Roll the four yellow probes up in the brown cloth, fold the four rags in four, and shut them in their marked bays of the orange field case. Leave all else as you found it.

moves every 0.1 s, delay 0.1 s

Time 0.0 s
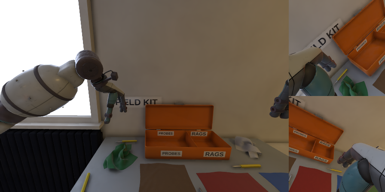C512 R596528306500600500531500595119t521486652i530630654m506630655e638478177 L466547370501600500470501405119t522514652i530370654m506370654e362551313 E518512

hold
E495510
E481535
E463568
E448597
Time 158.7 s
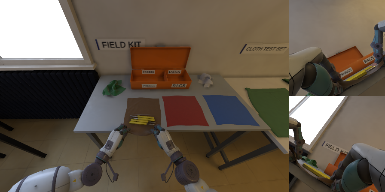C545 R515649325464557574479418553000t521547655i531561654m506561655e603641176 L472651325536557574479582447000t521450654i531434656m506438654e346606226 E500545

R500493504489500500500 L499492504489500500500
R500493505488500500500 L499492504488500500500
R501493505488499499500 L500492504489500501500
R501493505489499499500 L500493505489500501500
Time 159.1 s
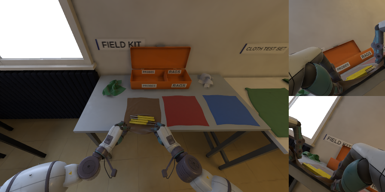C545 R515647326464567564479427565000t521547655i531561654m506561655e626632197 L472648326537567564479573435000t521450654i531434656m506438654e344602229 E500545

R500493505489500500500 L500493505489500500500e495486516
R500494506489500500500 L500494505488501500500
R500494506488500500500 L500495505488501500500
R501494507488500500500 L500495506489500500500
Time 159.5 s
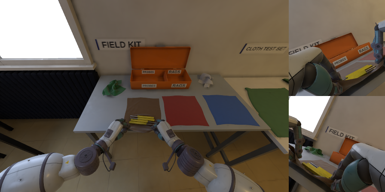C545 R515645328464577553479438575000t521547655i531561654m506561655e635626213 L472646328536577553479562424000t521450654i531434656m506438654e342597235 E500545

R501495507488500500500 L499495506489500500500
R500495506489500500500 L500495506489500500500
R500494506489500499500 L500495506488500500500
R500494506489499500500 L500495506488500500500
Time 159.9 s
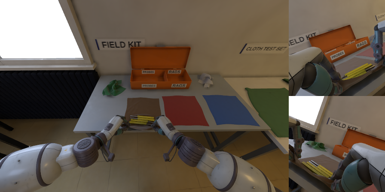C545 R515644330464584540479451585000t521547655i531561654m506561655e639621225 L472644330537584540479550416000t521450654i531434656m506438654e341592241 E500545

R500494507488500500500 L500495506489500500500
R501496508488500500500 L500496506489501500500
R500495507489500500500 L500496506489501501500
R501496507490500500500 L499496506489500501500
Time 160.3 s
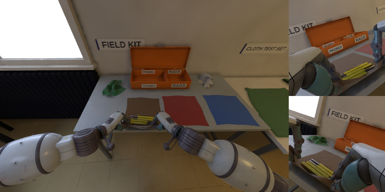C545 R515642332464590524479467592000t521547655i531561654m506561655e641617238 L472643332537590525479534408000t521450654i531434656m506438654e341587249 E500545

R500496506491500500500 L500496505491500500500
R500497504493500500500 L500497504493500500500
R500498502495500500500e501494513 L500498503495500500500e500493509
R500498502497500500500 L500499502497500500500
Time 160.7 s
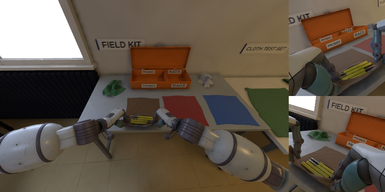C545 R515641333463592514479477595000t521547655i531561654m506561655e641614245 L472641333536592514479523405000t521450654i531434656m506438654e341584253 E500545

R501499501
hold
hold
hold
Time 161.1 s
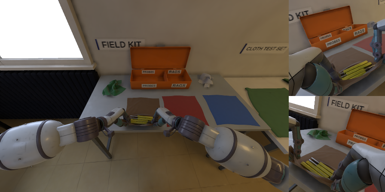C545 R515640334463592512479479595000t521547655i531561654m506561655e641613246 L472641334537592512479521405000t521450654i531434656m506438654e341583254 E500545

hold
L500500500
hold
hold
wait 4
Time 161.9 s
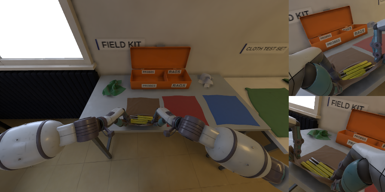C545 R515640334463592512479479595000t521547655i531561654m506561655e642613246 L472641334536592512479521405000t521450654i531434656m506438654e341583254 E500545

hold
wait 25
R500500502499500500500 L500499501499500500500
R500499503497500500500 L500499503497500500500
R500498506495500500500 L500499505495500500500
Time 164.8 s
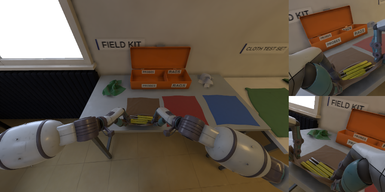C545 R515640334463592511479480596000t521547655i531561654m506561655e641613246 L472641334537592512479520404000t521450654i531434656m506438654e341583254 E500545

R500498507493500500500 L500499507493500500500
R500497510491500500500 L500497509491500500500
R500497511489500500500 L499496510489500500500
R500496512489500500500 L499496511488500500500
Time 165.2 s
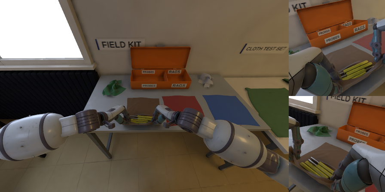C545 R515639337463593501479490597000t521547655i531561654m506561655e640612251 L472640336537593502479510403000t521450654i531434656m506438654e342582258 E500545

R500496511489500500500 L500497511489500500500
R500496511489500500500 L500497512489500500500
R501496512489500499500 L500497511489500500500
R500498512489500499500 L500498511489500501500
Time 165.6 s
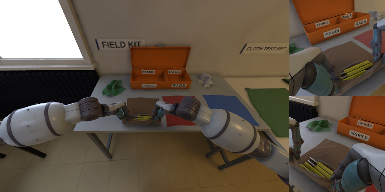C545 R515638340463592487479506598000t521547655i531561654m506561655e638610260 L472639340537592487479495402000t521449654i531434656m506438654e344579265 E500545

R500500512489500500500 L500500511489500501500e508494518
R500501512489500500500 L500500512489500500500
R501502512489500500500 L500501512489500500500
R500503511489500500500 L500503511489500500500
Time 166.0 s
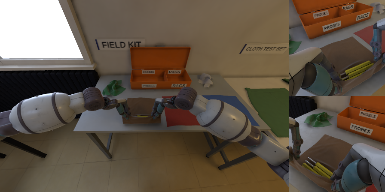C545 R515638345464588470478523595000t521547655i531561654m506561655e633609270 L472639345537588471479477405000t521449654i531434656m506438654e348578273 E500545

R500503511489501500500 L500503511489500500500
R500503511490501500500 L499503511489500500500
R500504511490500500500 L500503511490500500500
R501503511491500500500 L500503510491500500500
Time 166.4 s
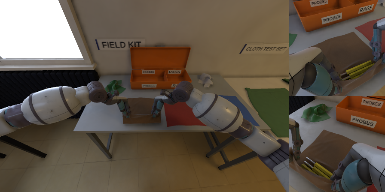C545 R515640349463583458479537591000t521547655i531561654m506561655e629609275 L472640349537583458479463409000t521449654i531434656m506438654e352579279 E500545

R501502509492500499500 L500503508492500500500
R500501506495500499500 L500502506494500500500
R500501504496500500500 L500500504497500501500
L500500502
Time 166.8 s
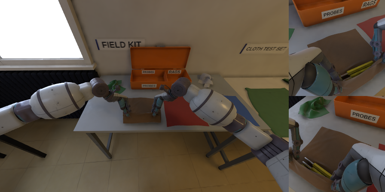C545 R515640351464579451479544587000t521547655i531561654m506561655e626609279 L472641351537579451479455413000t521449654i531434656m506438654e355579282 E500545

L499500501500500500500
hold
hold
hold
